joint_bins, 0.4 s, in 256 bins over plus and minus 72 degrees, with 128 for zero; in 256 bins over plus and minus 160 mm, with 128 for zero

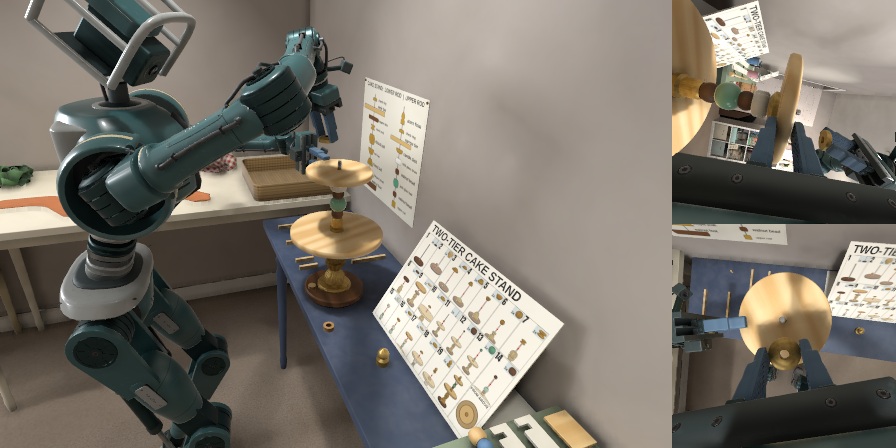R joints 122 17 -90 90 106 -85 -131, 460 13 471, 30 16 -94, 44 -90 -1, 37. L joints 41 59 -45 112 -38 30 19, 478 107 369, 33 -94 0, 1 0 100, 19. Torso joints 415. Base. Camera 230 -950 735, 24 86 -45, 97 -24 4

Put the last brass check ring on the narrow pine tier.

121 122 122 120 123 135 124 57 125 131 132 129 131 130 126 78 128 128 128 128
